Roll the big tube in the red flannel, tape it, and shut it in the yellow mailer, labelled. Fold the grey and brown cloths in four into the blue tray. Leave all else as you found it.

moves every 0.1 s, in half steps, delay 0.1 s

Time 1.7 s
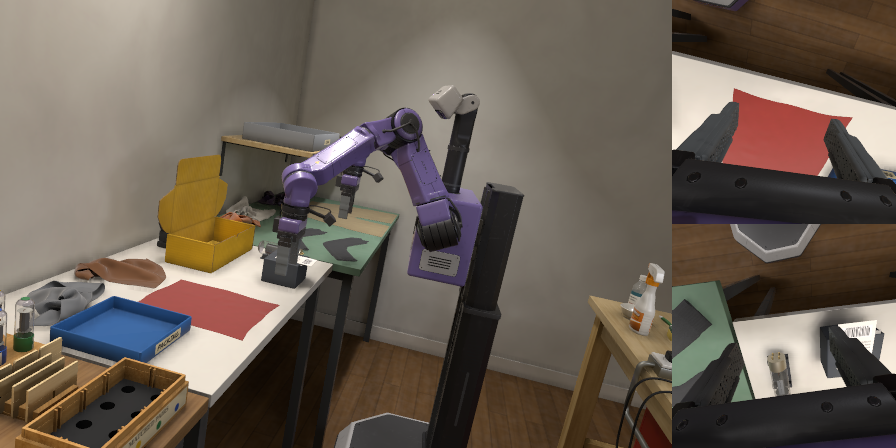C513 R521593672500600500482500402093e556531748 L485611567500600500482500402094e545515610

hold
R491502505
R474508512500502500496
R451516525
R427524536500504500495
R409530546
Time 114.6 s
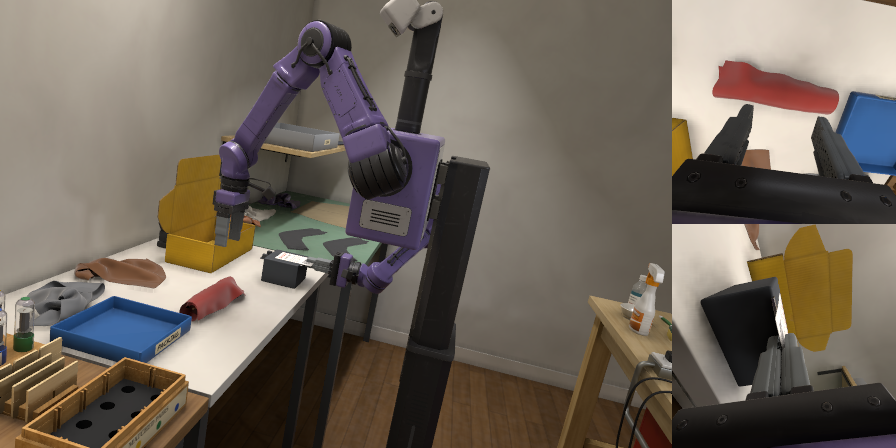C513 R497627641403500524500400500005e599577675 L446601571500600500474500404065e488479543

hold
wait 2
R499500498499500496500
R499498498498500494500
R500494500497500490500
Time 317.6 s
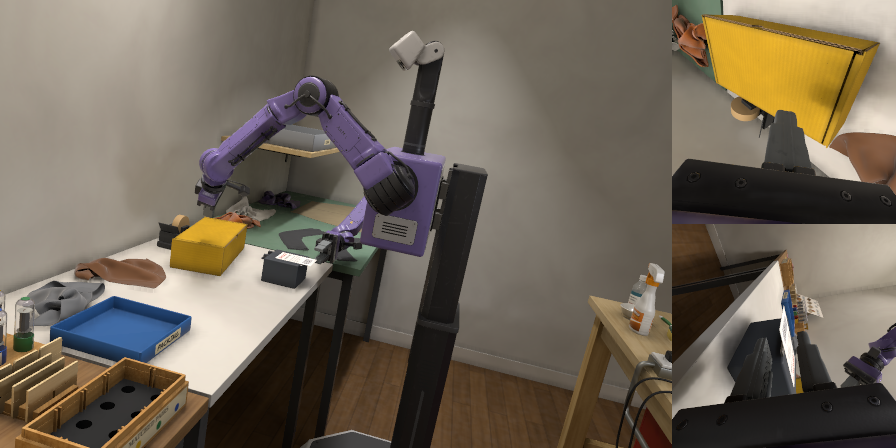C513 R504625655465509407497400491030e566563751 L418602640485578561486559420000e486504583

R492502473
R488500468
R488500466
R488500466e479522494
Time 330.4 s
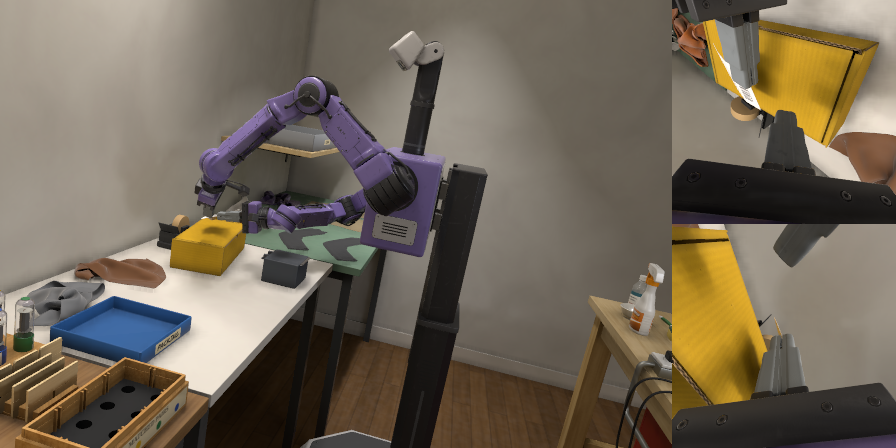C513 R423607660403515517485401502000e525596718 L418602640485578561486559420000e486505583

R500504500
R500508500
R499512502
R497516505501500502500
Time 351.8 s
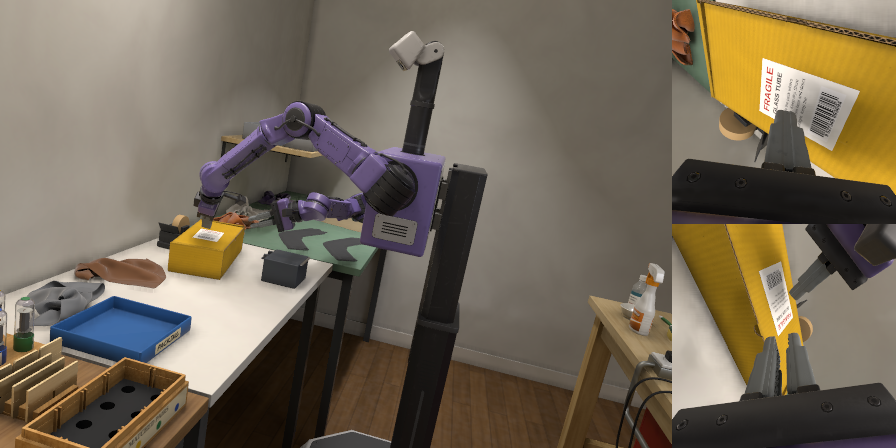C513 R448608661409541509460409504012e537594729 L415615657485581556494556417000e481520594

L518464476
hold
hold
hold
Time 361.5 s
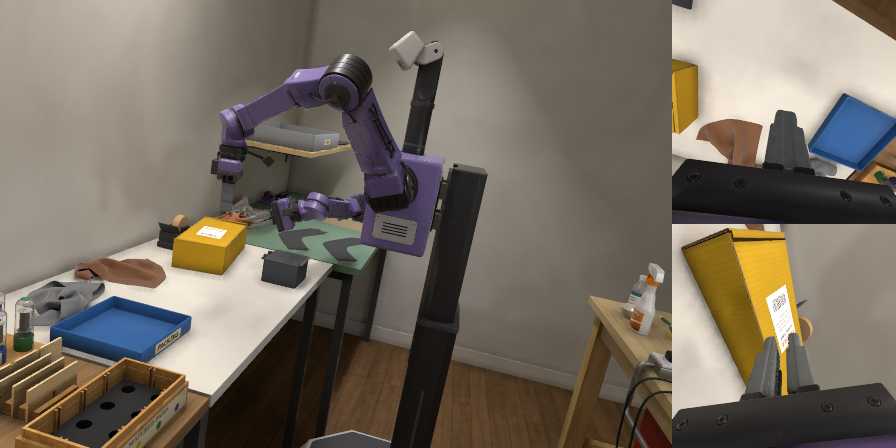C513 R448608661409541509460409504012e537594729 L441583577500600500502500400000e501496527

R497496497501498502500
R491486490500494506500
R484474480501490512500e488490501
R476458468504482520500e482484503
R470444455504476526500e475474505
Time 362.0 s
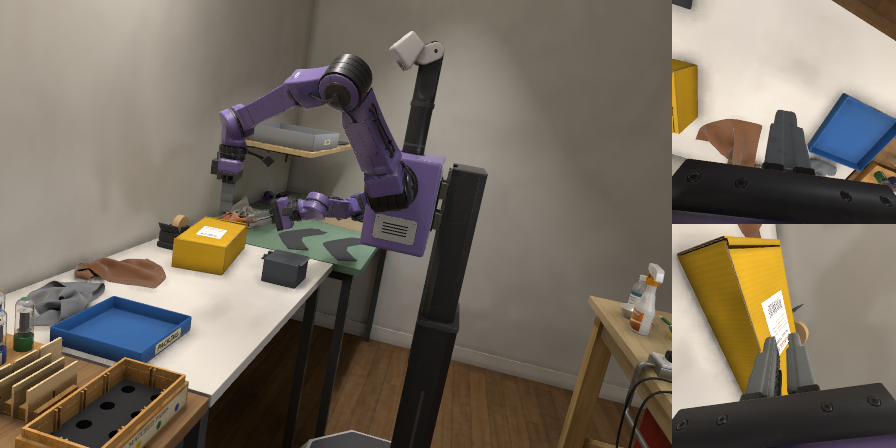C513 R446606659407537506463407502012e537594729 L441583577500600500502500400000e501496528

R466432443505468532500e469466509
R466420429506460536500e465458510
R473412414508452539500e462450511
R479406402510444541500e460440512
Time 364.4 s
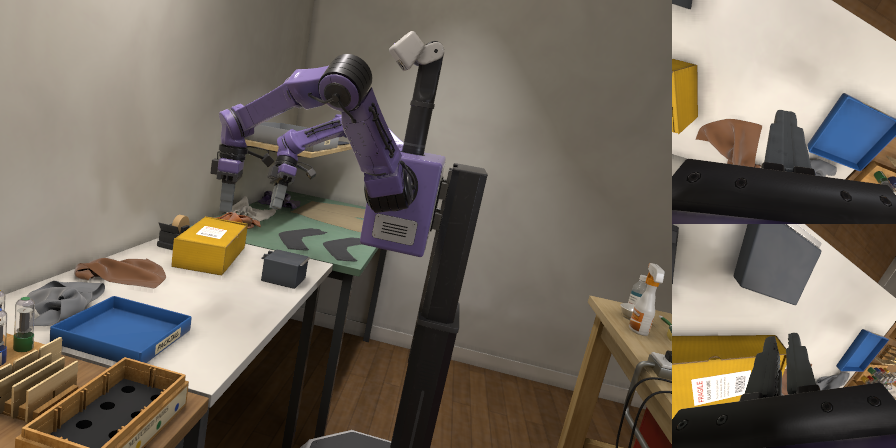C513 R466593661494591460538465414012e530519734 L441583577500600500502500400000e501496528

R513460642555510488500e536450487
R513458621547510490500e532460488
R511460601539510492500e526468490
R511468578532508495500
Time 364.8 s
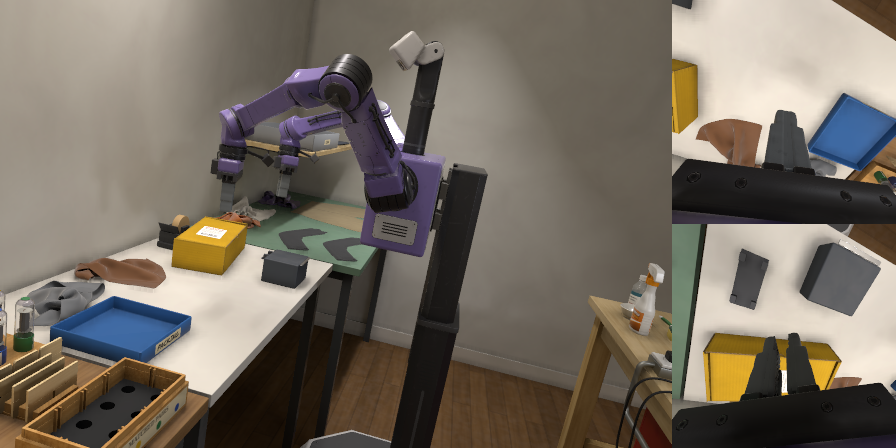C513 R468586684499599490531491405012e538510732 L441583577500600500502500400000e501496528

R508476554522506496500
R505486532514504498500
hold
hold
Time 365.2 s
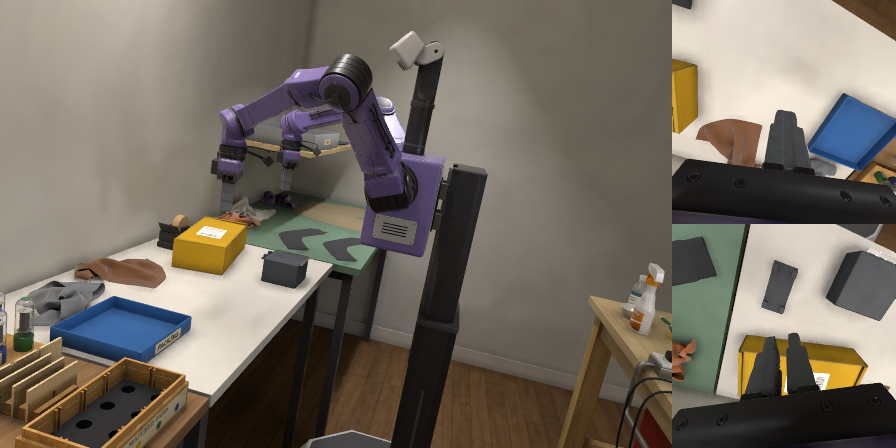C513 R469583691500600499529499404012e540508732 L441583577500600500502500400000e501496528

hold
hold
B500500502
B500500508
B500500517
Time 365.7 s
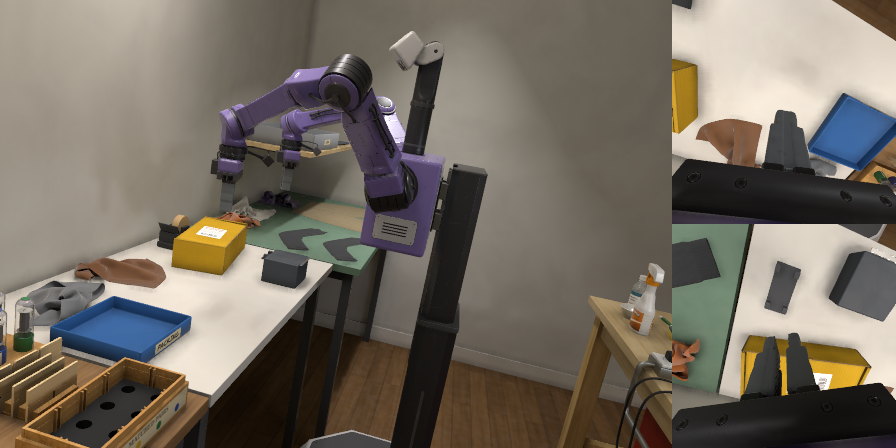C513 R469583691500600500528500404012e540507731 L441583577500600500502500400000e502496528

L499500498 B501500527
R499498496 B501500535
L499500496 B501500543
B501500551
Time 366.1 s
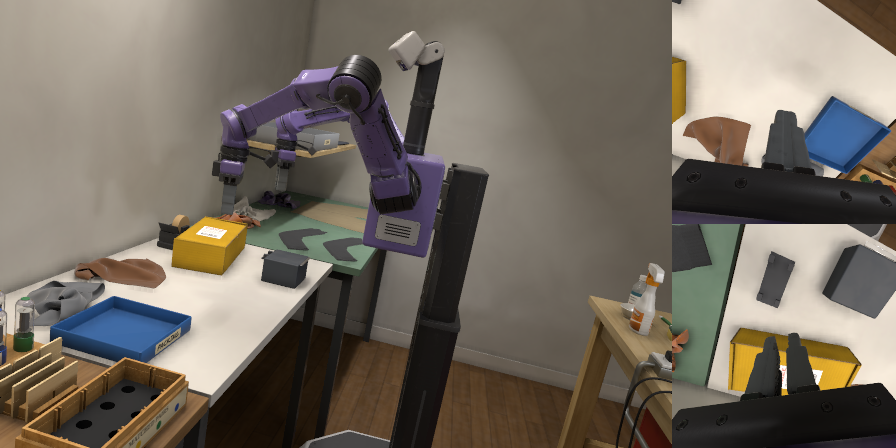C513 R464583684500600500534500406012e532507729 L444583569500600500509500400000e507496523

R499500498 L501500498500498500500 B502500558
B502500565
L501500498 B502500571
R499500498 B502500576
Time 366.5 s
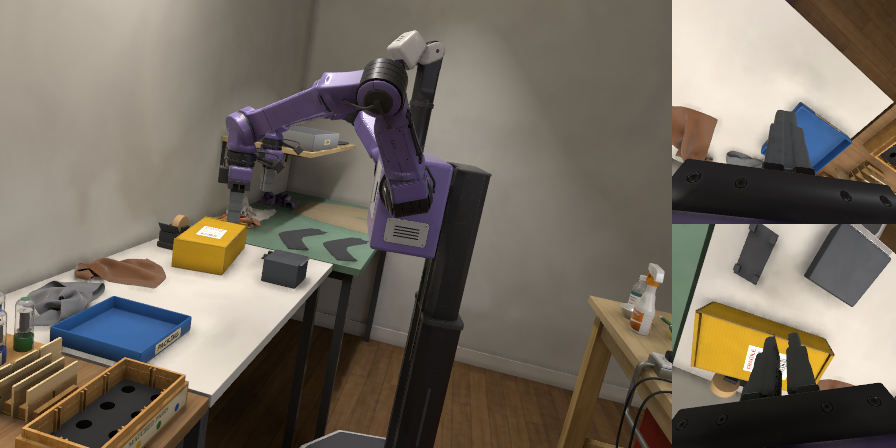C513 R454583667500600500548500413012e514507722 L452583550500600500524500403000e521496515

B502500580
B502500584
L502500499 B503500588
B503500590
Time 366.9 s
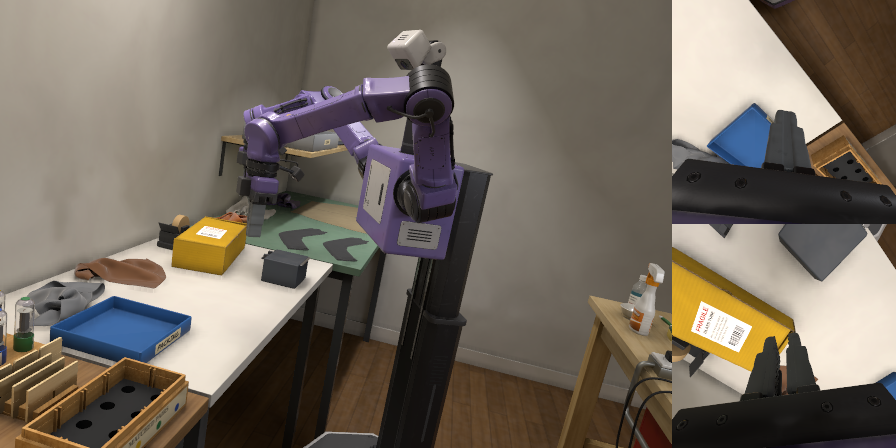C513 R444583637500600500569500427012e486507702 L471583523500600500548500412000e550496506

R499500498 B503500591
B502500591
B503500590
B502500589
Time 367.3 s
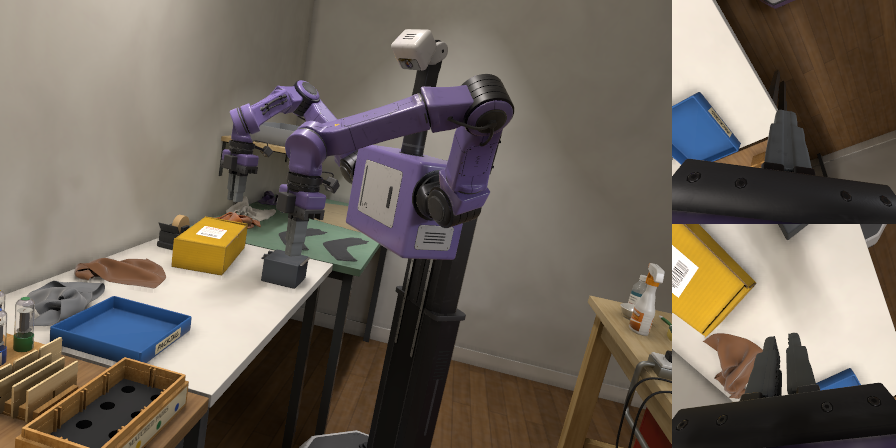C513 R441583609500600500583500444012e470507685 L492583504500600500566500425000e570496504

B503500586
B502500583
B503500578
R501500502 B502500574
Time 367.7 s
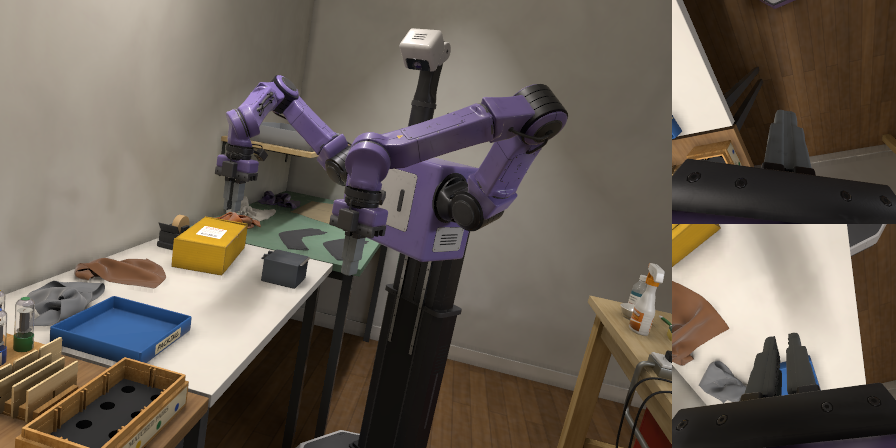C513 R445583579500600500594500465012e455507659 L520583489500600500582500443000e596496508

B502500568
B501500562
B502500554
R499498502 L499498502 B502500547
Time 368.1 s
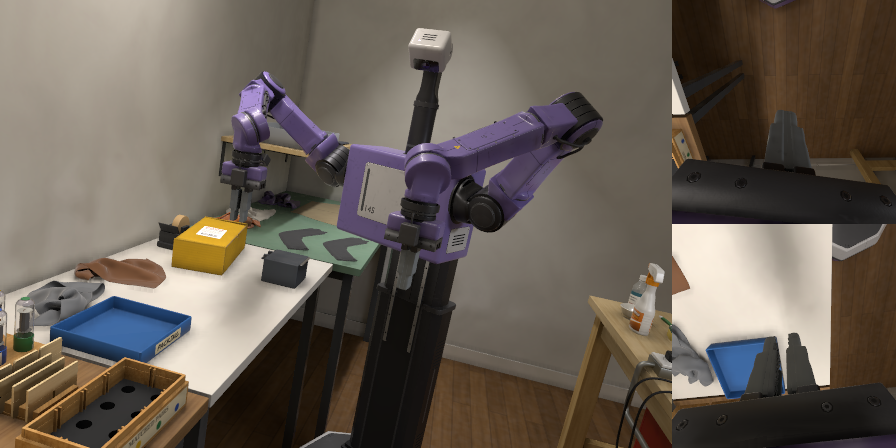C513 R454583556500600500599500484012e448507637 L545583482500600500591500459000e615496515

B501500539
B501500531
R499500502 L498500501 B501500521
B501500512
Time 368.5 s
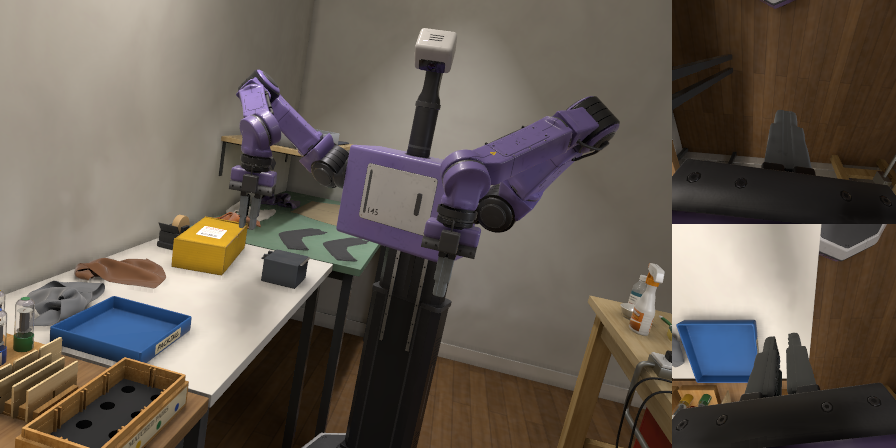C513 R461583543500600500600500495012e446507623 L560583480500600500595500470000e626496521

R497502503 L496500499 B502500505
B509500501
B521500499
B535500499
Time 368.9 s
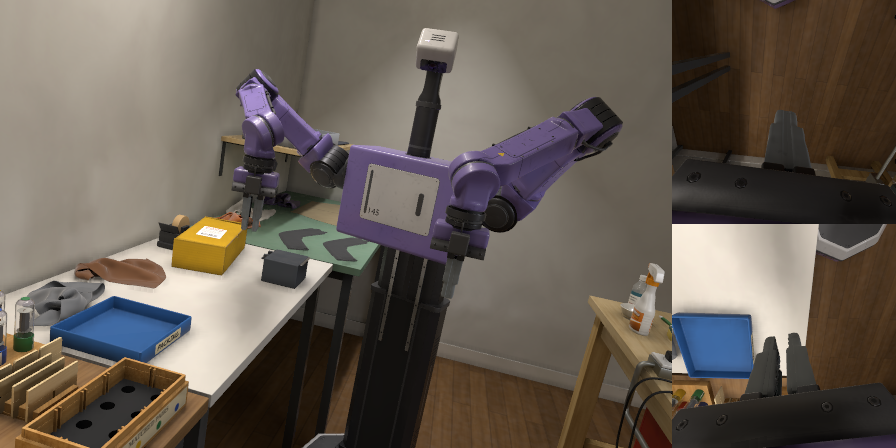C513 R462583540500600500600500498012e445507620 L562583479500600500596500472000e627496521

B548500500
B558500500
B565500499
R499500498 B569500499
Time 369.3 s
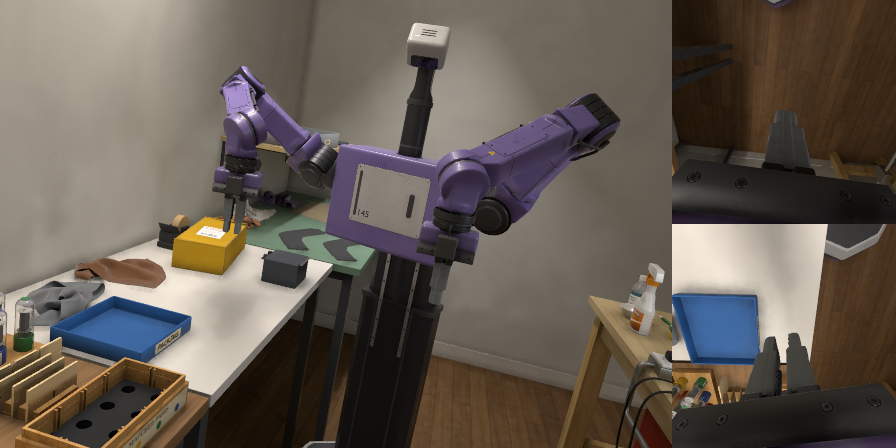C513 R452583526500600500600500497012e436507605 L552583464500600500596500472000e617496507

B570500499
B568500499
B564500499
B557500499
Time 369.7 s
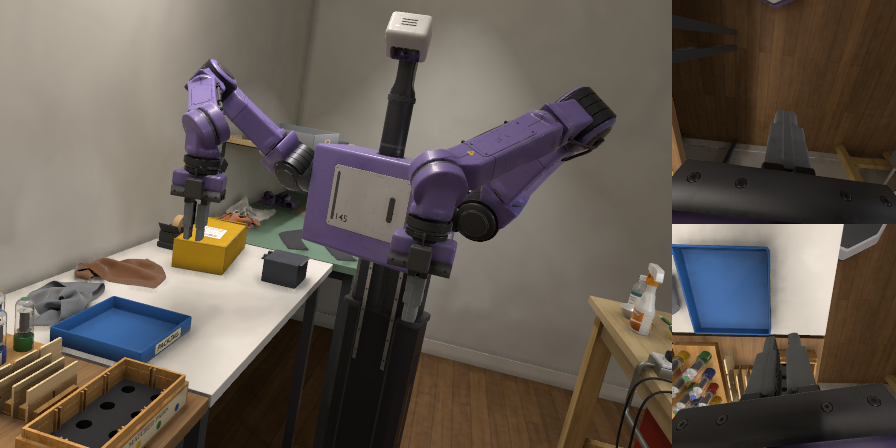C513 R438583503500600500600500497012e421507582 L538583441500600500596500472000e603496483

B547500499
B535500499
B522500500
B509500499
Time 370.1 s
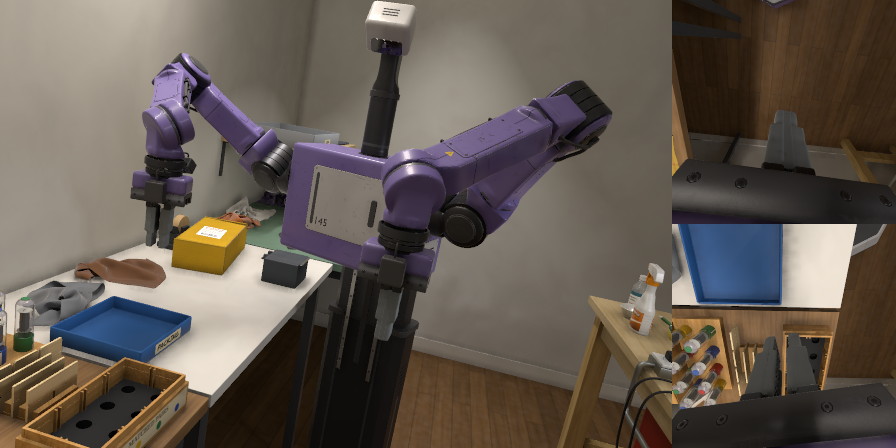C513 R427583485500600500600500497012e411507566 L526583423500600500596500472000e592496466

B501500495
B500500486
L501498504 B501500476
R496502499 L496502499500502500500 B502500466
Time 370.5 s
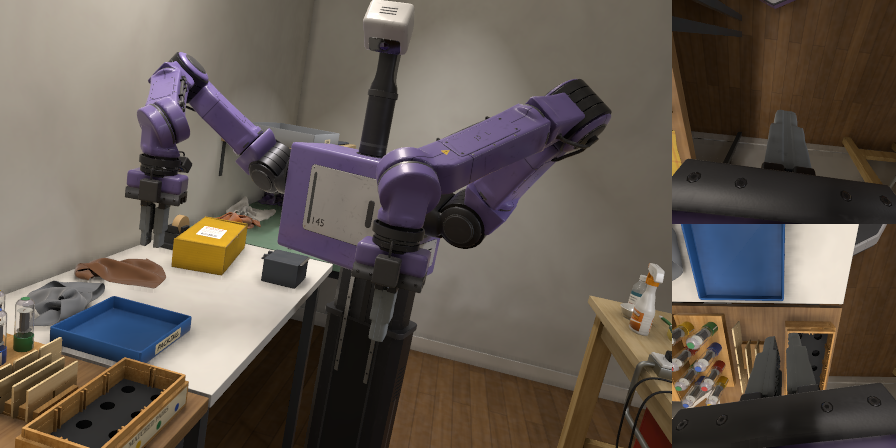C513 R425583486500600500600500496012e410507565 L525583422500600500596500470000e590496463

L493502498 B502500459
B503500451
B503500444
R501498504 B503500436
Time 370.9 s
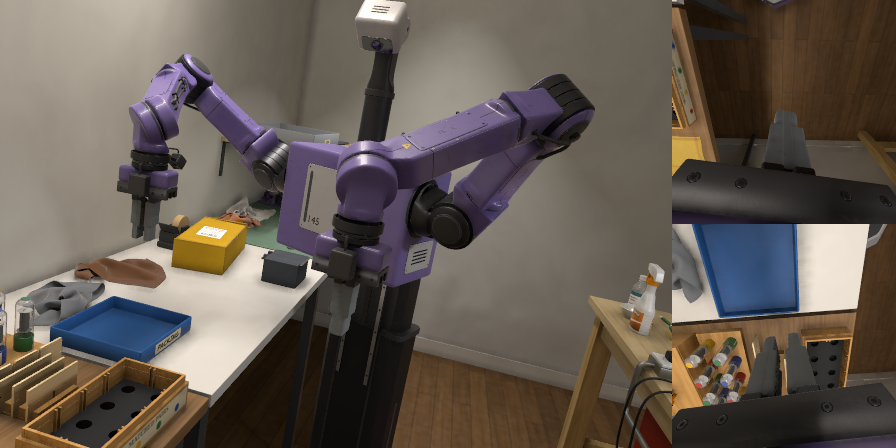C513 R417583496500600500599500485012e411507577 L509583423500600500592500460000e579496457

L498500501 B504500430
B505500424
B505500420
R499500502 L498500501 B505500416
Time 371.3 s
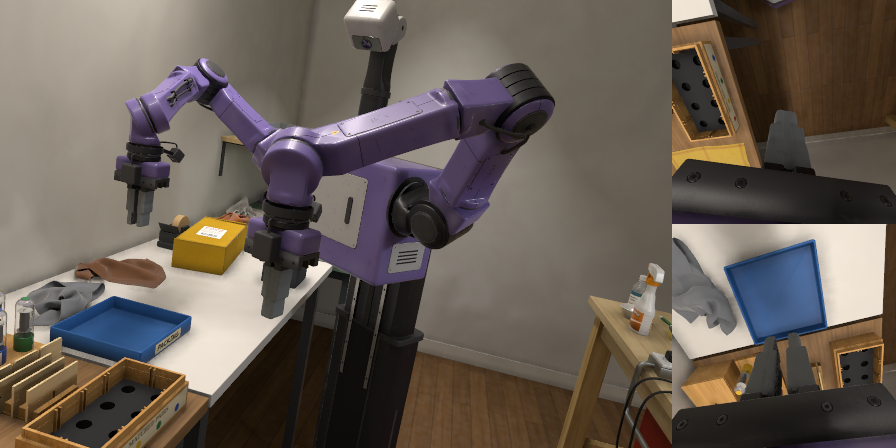C513 R407583517500600500594500467012e416507598 L484583428500600500582500443000e558496448

B505500413
B505499410
R501500502 B505499409
B505499409
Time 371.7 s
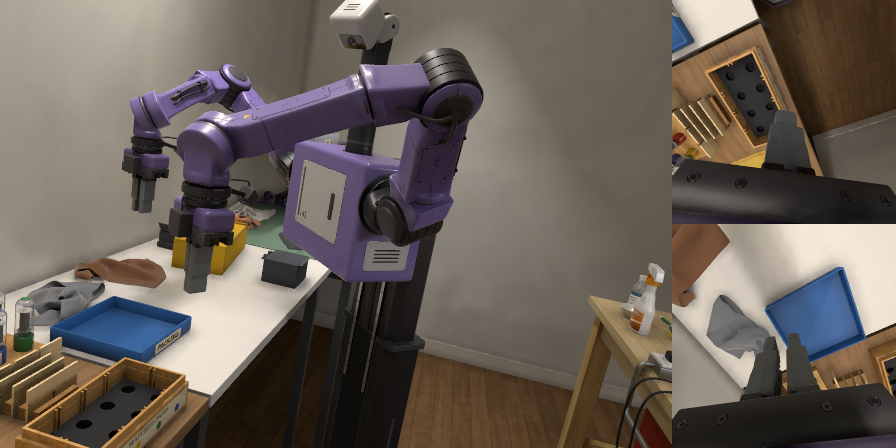C513 R400583546500600500584500445012e429507622 L453583441500600500566500425000e531496442

B505499411
B505499412
B505499415
B505499419
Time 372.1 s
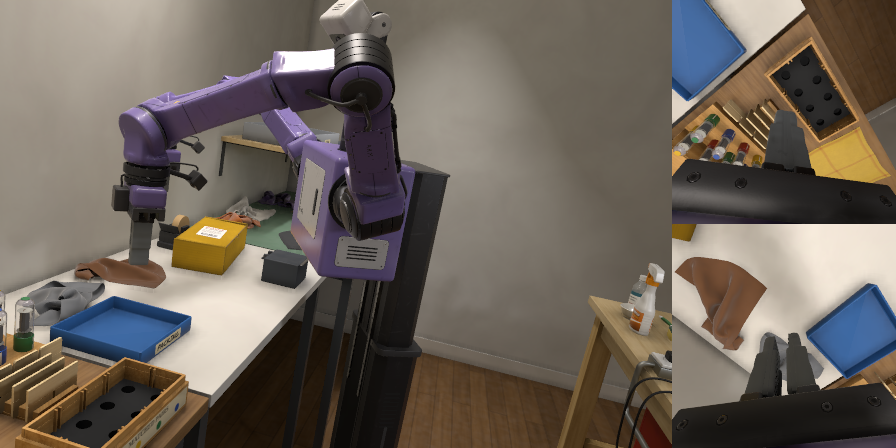C513 R401583576500600500568500426012e447507644 L426583461500600500546500411000e501496444

B504499424
B504499429
B504499434
B503499441
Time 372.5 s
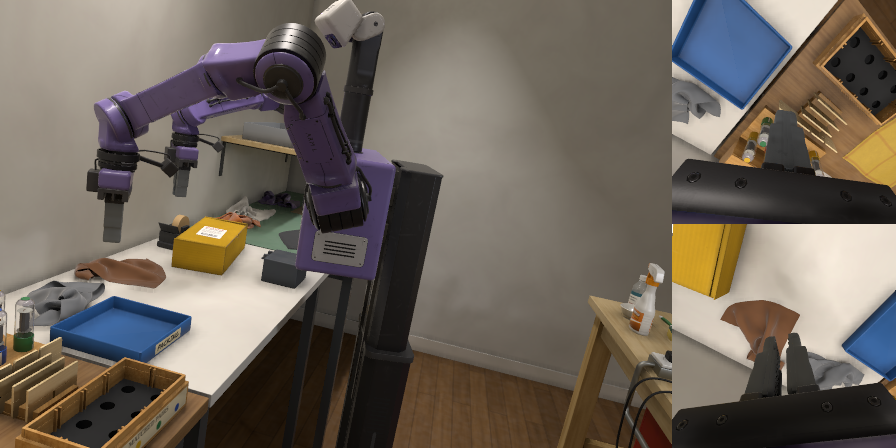C513 R407583602500600500550500413012e467507658 L407583485500600500526500403000e477496451

R499500498 B503500449
L501500498 B502500457
B502500465
B501500474
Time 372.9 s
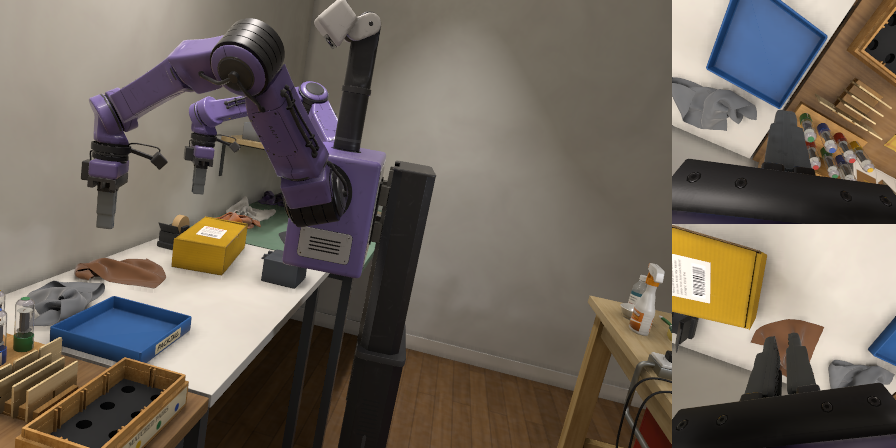C513 R415583620500600500536500407012e484507666 L396583504500600500510500400000e459496460

B501500483
R499500496 L501500498
hold
hold
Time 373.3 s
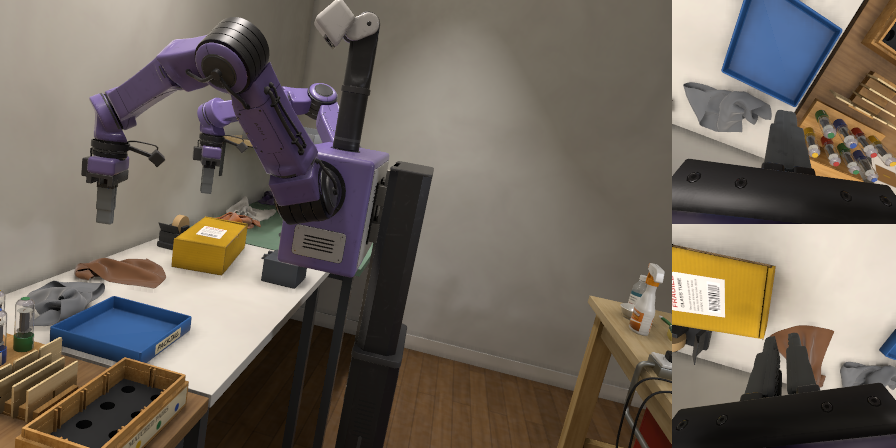C513 R418583624500600500532500405012e487507667 L394583509500600500506500400000e456496462

hold
hold
hold
R496504501500502500500 L500504513500506500506
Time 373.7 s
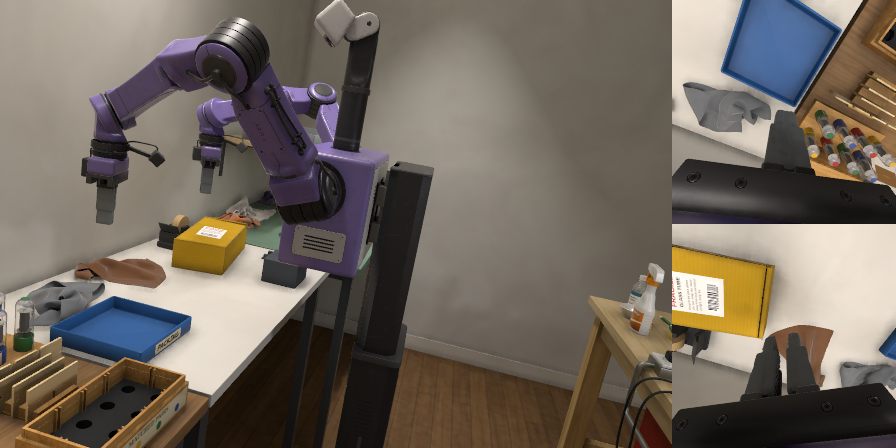C513 R418583624500600500532500405012e487507667 L394583509500600500506500400000e456496462

R490508503500504500505 L499512523500514500508
R482514503500508500500 L498520542500526500500
R475518505500510500503 L496528557500536500504
R469522507500512500500 L496532570500544500500
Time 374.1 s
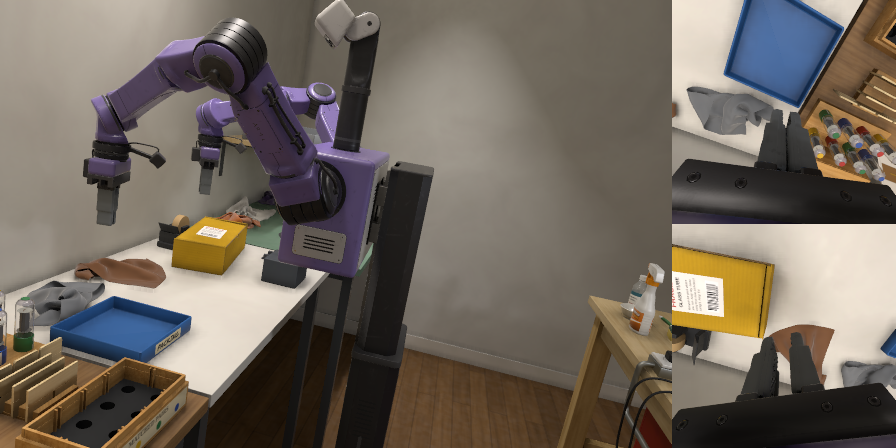C513 R417584624500600500530500405017e486507666 L394584511500600500500500400006e454496463

R469524507500514500504 L497534574500546500504
R469524507500514500500 L497536576500546500500e452522535
R469524507500514500503 L497536576500546500504
R469524507500512500500 L497534576502546499500
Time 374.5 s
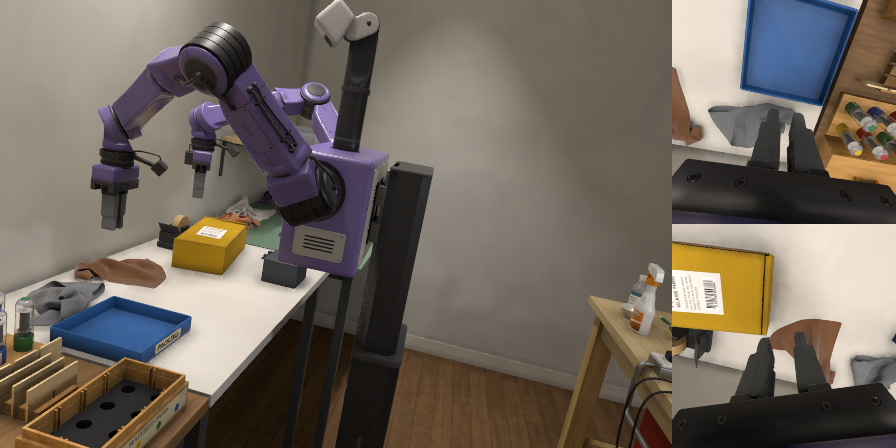C513 R412587625500600500524500403024e482508664 L393589522500600499477499403014e448498469

R467524508501512502503 L497534574502546499504
R469524507501514502500 L497534576502546499500
R469524507501514502504 L497536576502546501504
R468524505500514500500 L497536576501548502500
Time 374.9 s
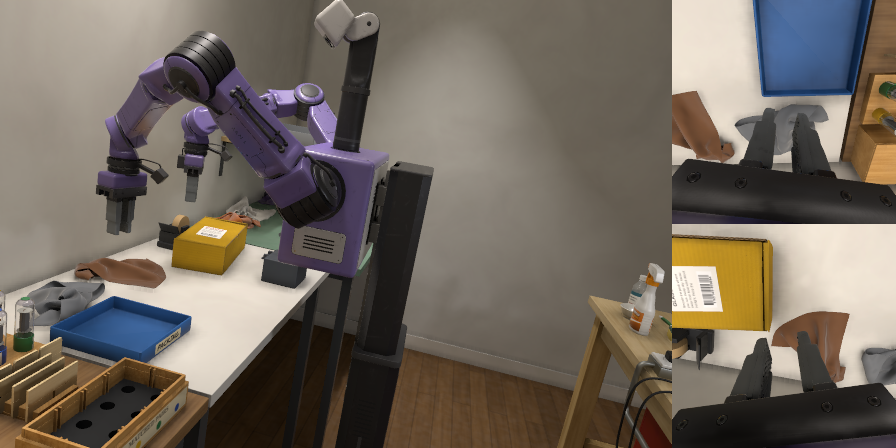C513 R407591626500600500517500401030e478509662 L393595534500600500454500411022e440502476

R469524507500512500503 L497536574501548502504
R468524505500514500500e473518493 L497534574500546500500e460536547
R469524507498514501504e475520493 L497534574500546500504
R468524505498514501500e475518493 L497534576502546499500
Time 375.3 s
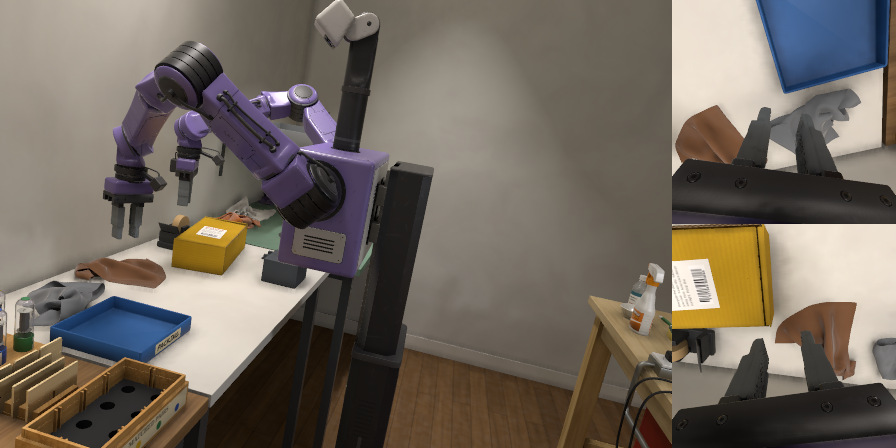C513 R402595627500600500510500400037e473511660 L392600545500600499433499425030e434506484

R467524508501512502503e476516488 L496536576502546499504
R469524507501512502500 L496534576502546499500
R469524507501514502504 L497536574500546500504
R468524505500514500500 L497534574501546502500
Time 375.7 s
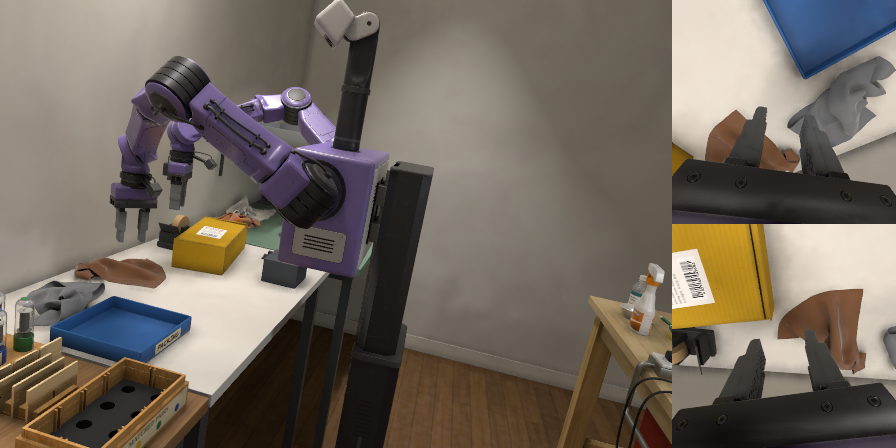C513 R397599628500600500503500400044e469514658 L392605557501600500417500444038e429513492

R468524505500514500503 L497536576501546502500
R469524507500514500500 L497542576502546501500
R469524507500512500503 L499552575502546499500
R469524507500514500500 L503568574502546499500
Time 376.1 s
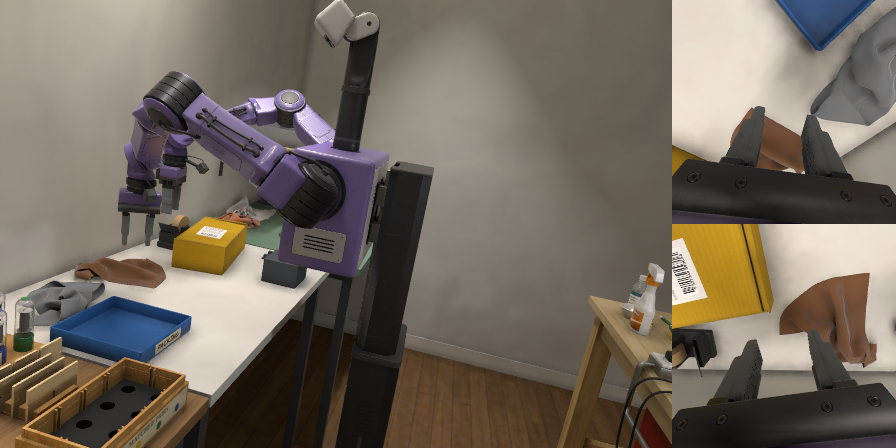C513 R392602629500600500495500400051e465516656 L391611568500600499406500466042e425520501

R469524507501512502504 L504580576500548500503e486578565
R469524507501514502500 L506588575501546502500e489586568
R469524507501512502500 L506590575501546502500
R473520506500512500500 L507580565501540502500
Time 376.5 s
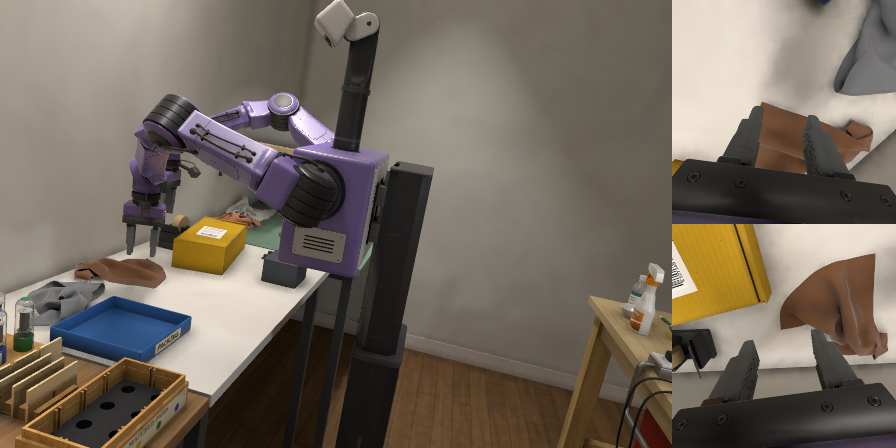C513 R387606630500600500488500401058e462519653 L391622580501600499400501490045e423531511

R478516504 L505564551501532502500
R486510502500506500500 L503540532502520501500
hold
L502508506
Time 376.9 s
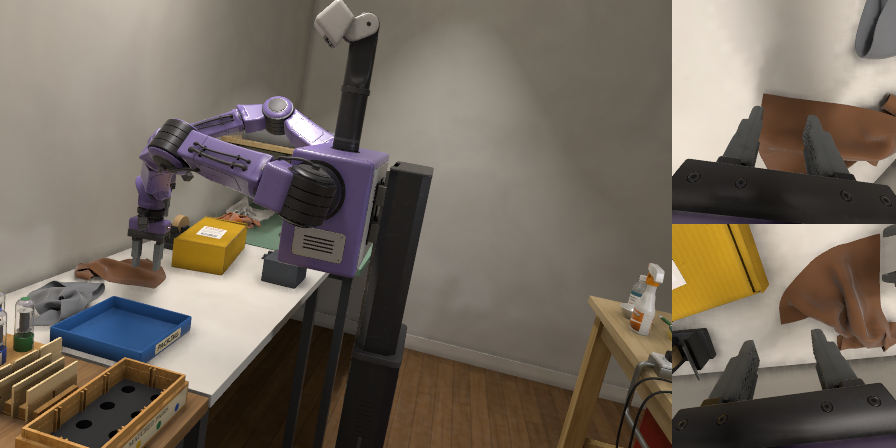C513 R384609631500600500483500401058e459522651 L392633589500600499400500509045e423541520

hold
hold
hold
L498506501
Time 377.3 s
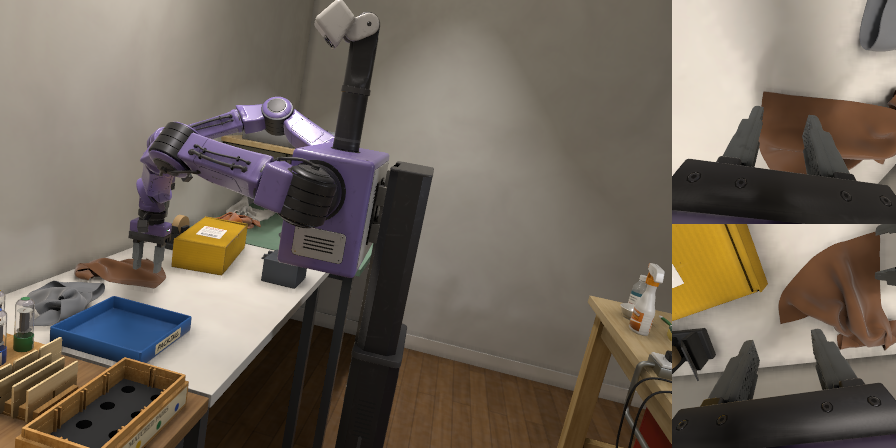C513 R383609631500600500482500402058e458523651 L392634589500600500401500511045e423542520

L498516501
L498528501
L499540502
L499546502
